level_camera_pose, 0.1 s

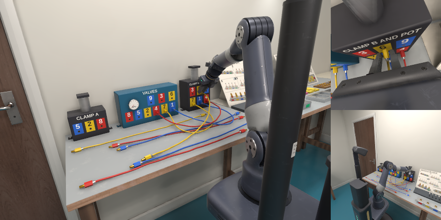R 200 276 1101, -31 76 57, 88 0 47, 24. Base. Camera 398, -2 33 94, 100 7 0
R550569525469576557588500547024 B500500500

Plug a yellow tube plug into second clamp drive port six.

R550569525469577556588500547030
